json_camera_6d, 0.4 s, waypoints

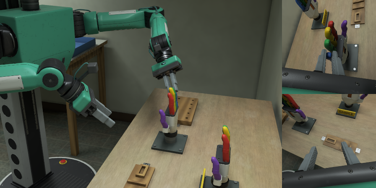R -97 70 915, 68 59 43, 23 38 -89, 58. L 120 -16 1165, 20 90 -40, -84 36 40, 13. Base. Camera 1431, 1 -92 -39
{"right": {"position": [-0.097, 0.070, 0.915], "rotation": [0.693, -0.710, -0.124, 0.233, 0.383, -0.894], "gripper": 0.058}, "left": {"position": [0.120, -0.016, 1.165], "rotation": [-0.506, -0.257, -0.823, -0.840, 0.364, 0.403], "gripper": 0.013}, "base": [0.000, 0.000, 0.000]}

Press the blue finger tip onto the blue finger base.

{"right": {"position": [-0.096, 0.071, 0.915], "rotation": [0.694, -0.709, -0.123, 0.233, 0.384, -0.894], "gripper": 0.058}, "left": {"position": [0.121, -0.011, 1.166], "rotation": [-0.496, -0.245, -0.833, -0.848, 0.340, 0.406], "gripper": 0.000}, "base": [0.000, 0.000, 0.000]}
